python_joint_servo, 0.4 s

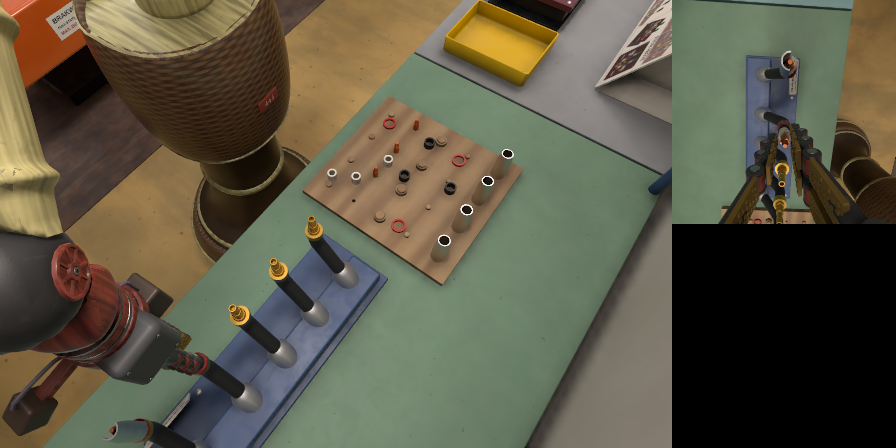R joints 45 27 25 73 0 55 -138, 502 -477 200, -1 0 -100, -100 -5 1, 18. Torso joints 266. Camera 719 -423 711, -29 33 -90, 82 58 -5
arm.servo_j([0.791, 0.478, 0.437, 1.273, -0.003, 0.953, -2.409])
arm.gripper.move(0.018)
torso.move(0.266)

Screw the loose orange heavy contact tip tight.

arm.servo_j([0.791, 0.478, 0.437, 1.273, -0.003, 0.953, -2.406])
arm.gripper.move(0.000)
